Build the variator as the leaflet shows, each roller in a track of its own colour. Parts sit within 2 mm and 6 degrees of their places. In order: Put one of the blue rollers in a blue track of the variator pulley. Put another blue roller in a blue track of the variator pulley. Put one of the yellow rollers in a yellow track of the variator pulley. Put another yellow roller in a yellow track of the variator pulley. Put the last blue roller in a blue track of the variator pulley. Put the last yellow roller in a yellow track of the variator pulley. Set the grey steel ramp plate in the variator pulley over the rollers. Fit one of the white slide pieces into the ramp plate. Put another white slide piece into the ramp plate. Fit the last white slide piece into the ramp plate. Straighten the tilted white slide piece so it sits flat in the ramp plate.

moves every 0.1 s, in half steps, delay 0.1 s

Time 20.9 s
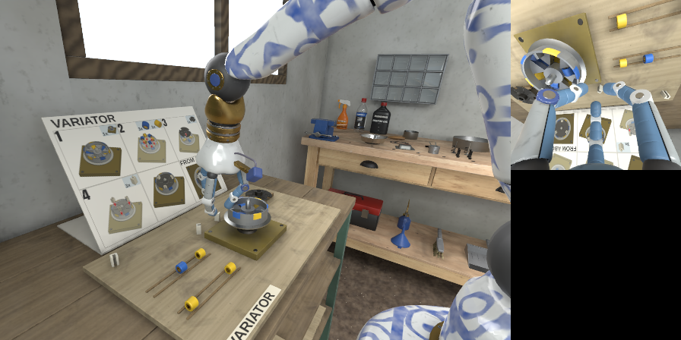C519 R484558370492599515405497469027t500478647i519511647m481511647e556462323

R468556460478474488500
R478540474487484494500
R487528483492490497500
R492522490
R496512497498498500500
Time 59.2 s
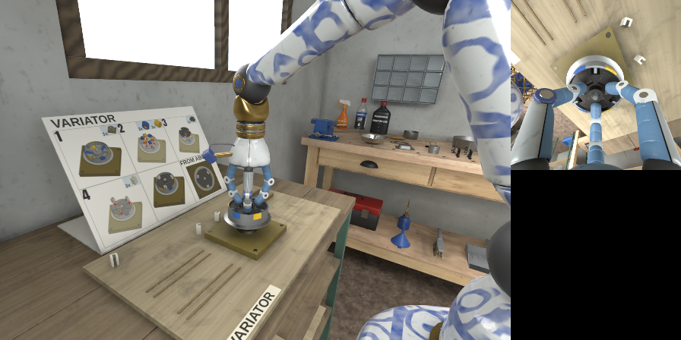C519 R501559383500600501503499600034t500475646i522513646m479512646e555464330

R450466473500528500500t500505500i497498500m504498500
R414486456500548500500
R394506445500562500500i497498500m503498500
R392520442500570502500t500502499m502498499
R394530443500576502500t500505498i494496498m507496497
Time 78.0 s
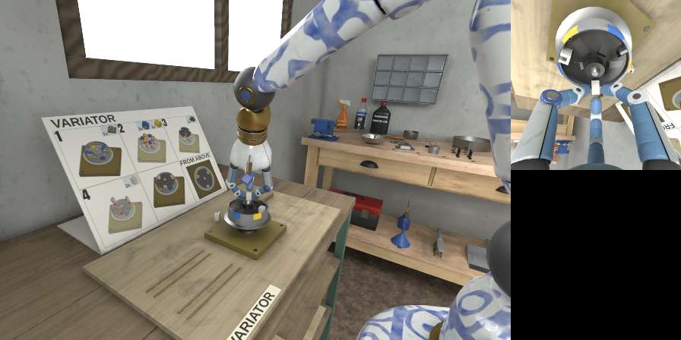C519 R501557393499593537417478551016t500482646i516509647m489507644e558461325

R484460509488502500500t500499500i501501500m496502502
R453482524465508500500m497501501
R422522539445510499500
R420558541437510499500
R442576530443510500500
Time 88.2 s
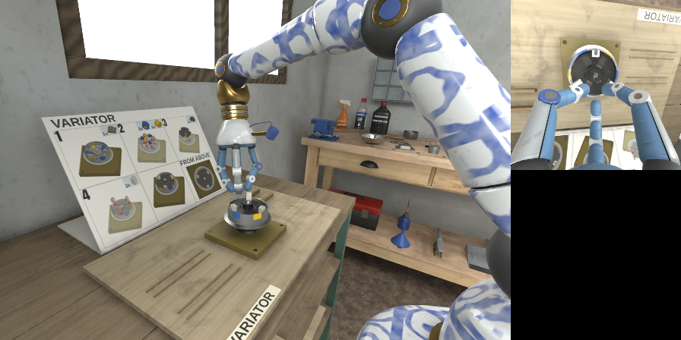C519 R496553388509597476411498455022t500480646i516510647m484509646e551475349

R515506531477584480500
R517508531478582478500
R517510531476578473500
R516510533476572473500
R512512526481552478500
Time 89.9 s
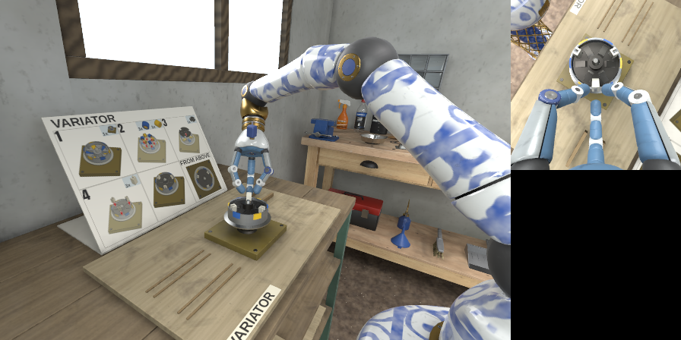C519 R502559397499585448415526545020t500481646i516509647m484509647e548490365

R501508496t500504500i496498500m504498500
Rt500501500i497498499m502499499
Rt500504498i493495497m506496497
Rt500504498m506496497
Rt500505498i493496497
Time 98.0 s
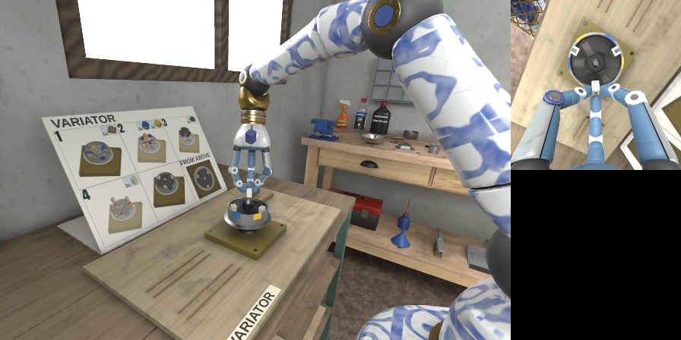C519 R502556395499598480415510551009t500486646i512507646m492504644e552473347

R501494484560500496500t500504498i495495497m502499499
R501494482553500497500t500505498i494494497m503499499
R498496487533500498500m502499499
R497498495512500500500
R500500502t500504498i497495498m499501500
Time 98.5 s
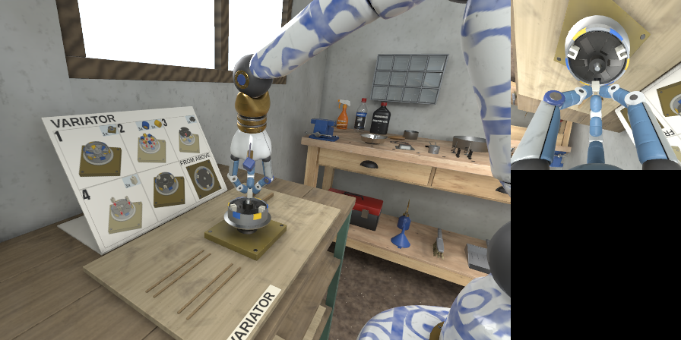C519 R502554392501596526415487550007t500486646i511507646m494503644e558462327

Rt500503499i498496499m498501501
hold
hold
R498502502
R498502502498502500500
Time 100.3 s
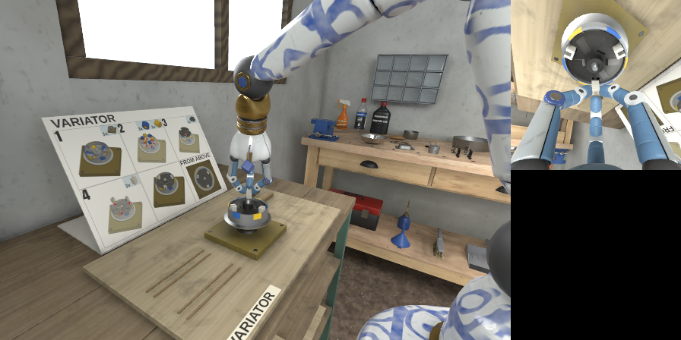C519 R501555392500596528416485552008t500486646i512507647m493504644e558462327

R502504500501500504500
R502506500501500506500
R502506502501500506500
R499508504
R500508502500500500500
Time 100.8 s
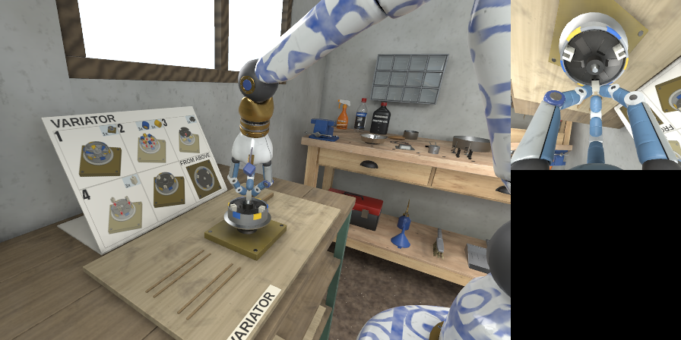C519 R501556393496596529416481552008t500486646i512507647m493504644e559461326

R500506500
R500506500
R502508500
hold
R500502500
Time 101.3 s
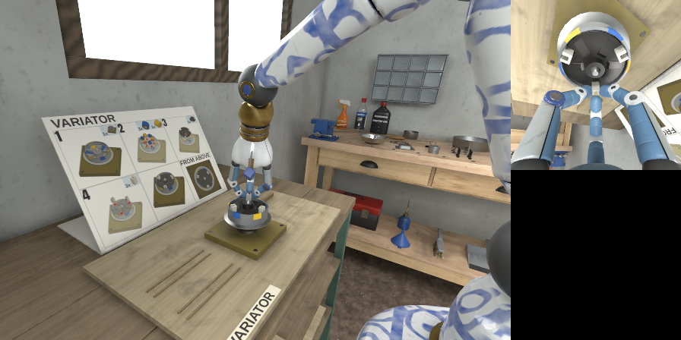C519 R501558393496596528416481552008t500486646i512507647m493504644e559462327

hold
hold
hold
Rt500502499i498498499
R500502500t500499500i499500500
Ri501500500m499501500
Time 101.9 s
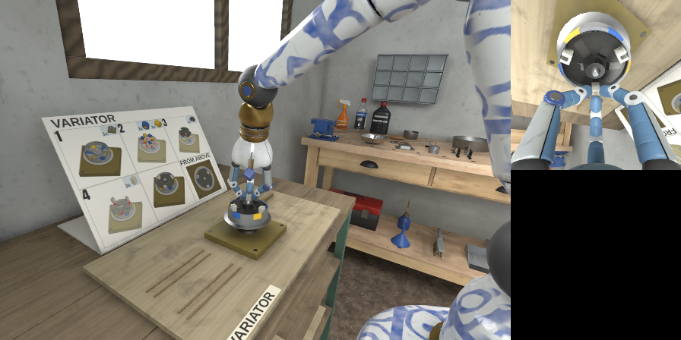C519 R501558393496596528416481552009t500486646i512507647m493504644e558462327

Rt500498500i502501500m498501500
Rt500497500i503501500m497502500
Rt500496500m497502500
Rt500496500i503501499m497502500
Rt500496500
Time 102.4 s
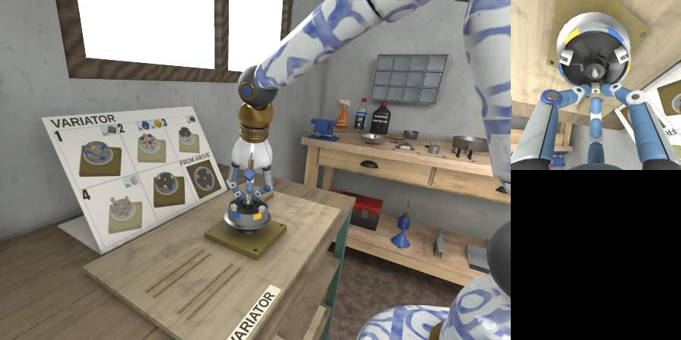C519 R501558393496596528416481552015t500482646i515509647m490506644e558462327

Ri501501500
Rt500498501
hold
hold
hold
hold
Rt500501500
hold
hold
Rt500501500
hold
Rt500502499
hold
hold
hold
hold
hold
hold
hold
hold
hold
hold
hold
Rt500501500
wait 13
Rt500500499
hold
hold
hold
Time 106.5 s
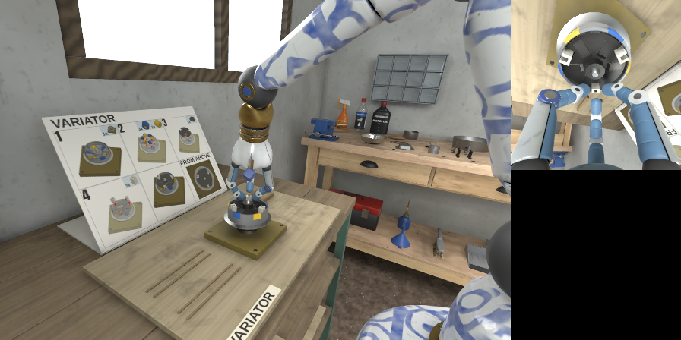C519 R501558393496596528416481552018t500481646i516510647m488507644e558462327

Rt500500501
hold
hold
hold
Rt500499500
hold
hold
hold
Rt500499501
hold
hold
hold
hold
hold
Rt500498500
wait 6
Rt500500501
hold
hold
hold
R500476498496500499500
R499450494490500498500t500498500i503501500m497502501
R500434480478500498500t500492500i507504500m490505502
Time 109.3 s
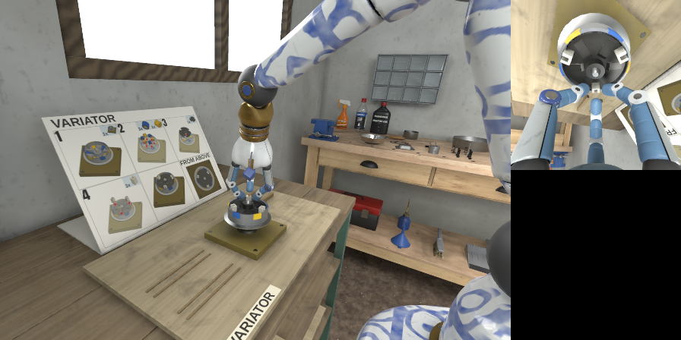C519 R501557393497596527416482552019t500480647i516510647m488507644e559462327

R498432467466500496500t500487500i512506500m485508502
R496440467466500496500t500484499i514508499m482510501
R495458473474500497500t500489500i511506500
R498472479484500497500t500495500
R498482486490500498500t500499500
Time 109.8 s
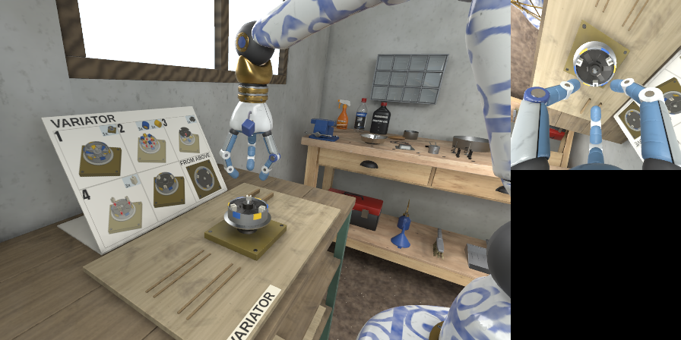C519 R501541385499600505416497554054t500463647i530517647m470517646e560461329

R499490492
R500498498
hold
hold
hold
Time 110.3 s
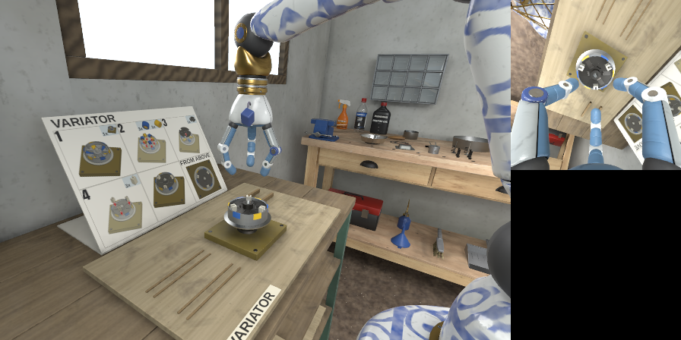C519 R501539383500600500416500554059t500462647i533519647m467519646e560462329

hold
hold
hold
hold
hold
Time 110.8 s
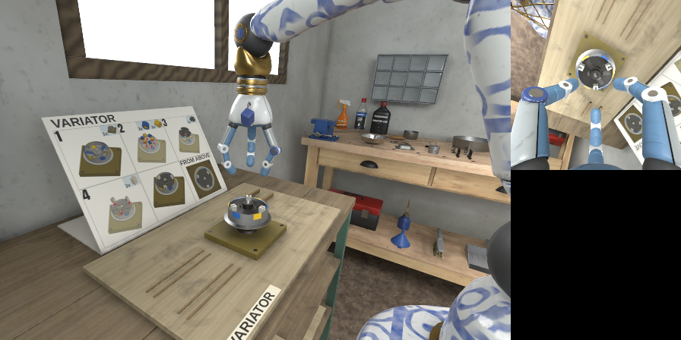C519 R501539383500600500416500554059t500462647i533519647m467519646e560462329

done
